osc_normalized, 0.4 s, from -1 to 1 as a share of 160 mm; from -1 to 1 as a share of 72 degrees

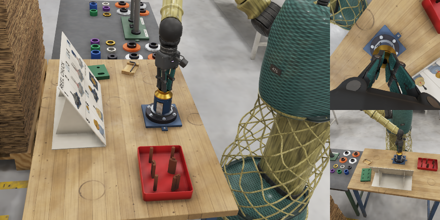R 645 -142 157, 0 1 -100, 99 16 0, 15. Camera 1305 868 906, -45 -67 -58, -86 50 10

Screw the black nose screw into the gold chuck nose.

[0.000, 0.012, 0.000, 0.000, 0.000, 0.001, 1.00]
